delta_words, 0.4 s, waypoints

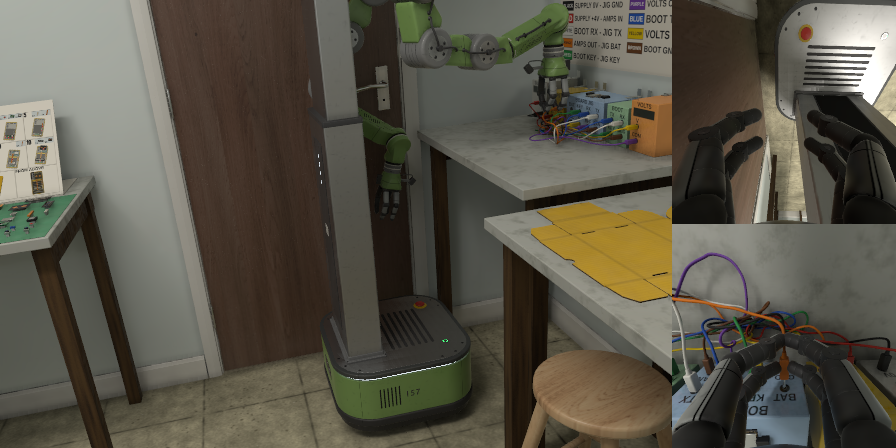R 626 369 1835, 0 100 0, -19 0 98, 0, tips 18 -3 146, 18 6 147, -18 10 146, -18 -11 145. L 96 705 1960, -24 97 -5, 19 0 -98, 50, tips 18 33 146, 18 -33 146, -18 -33 146, -18 33 146. Base. Camera 1305, -4 35 94, 99 10 0

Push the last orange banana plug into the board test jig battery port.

R right 5 down 6 away 1 ccw 2t500529481i500459469m500461472r500539474 L right 0 open 1t500500500i500500501m500500501r500500501
